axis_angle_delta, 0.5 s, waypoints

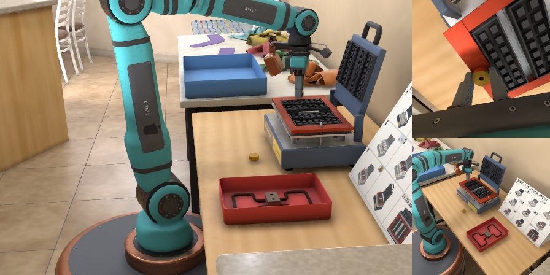R 402 331 141, 0 0 -100, 10 -100 0, 27. Camera 764 -1366 639, -35 87 -35, 93 36 -3

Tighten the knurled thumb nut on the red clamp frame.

position: 0.0 0.0 0.0; rotation: 0.00 0.00 -1.00 66.4; gripper: 0.0
